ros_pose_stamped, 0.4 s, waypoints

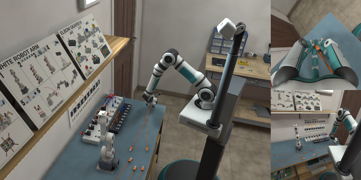R 530 -121 64, 11 -67 -73, -11 72 -68, 17, tips 0 -14 147, 13 -4 147, 13 12 148, -14 12 149, -13 -4 146. Base. Camera -232 1455 1289, 44 -72 -53, -84 -54 5
pose: {position: {x: 0.5301, y: -0.1213, z: 0.0635}, orientation: {x: -0.073, y: 0.927, z: -0.366, w: 0.028}}
gripper: {position: 0.0171}
thumb: {thumb_x: 0.0000, thumb_y: -0.0136, thumb_z: 0.1469}
index: {index_x: 0.0130, index_y: -0.0040, index_z: 0.1469}
middle: {middle_x: 0.0131, middle_y: 0.0124, middle_z: 0.1484}
ring: {ring_x: -0.0137, ring_y: 0.0116, ring_z: 0.1486}
little: {little_x: -0.0129, little_y: -0.0042, little_z: 0.1464}
base: {forward: 0.0000, left: 0.0000, turn_left: 0.000}

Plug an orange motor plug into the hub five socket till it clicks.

pose: {position: {x: 0.5326, y: -0.1142, z: 0.0859}, orientation: {x: -0.053, y: 0.932, z: -0.357, w: 0.032}}
gripper: {position: 0.0020}
index: {index_x: 0.0134, index_y: -0.0042, index_z: 0.1471}
middle: {middle_x: 0.0005, middle_y: 0.0105, middle_z: 0.1441}
ring: {ring_x: -0.0019, ring_y: 0.0105, ring_z: 0.1445}
little: {little_x: -0.0133, little_y: -0.0043, little_z: 0.1465}
base: {forward: 0.0000, left: 0.0001, turn_left: 0.000}
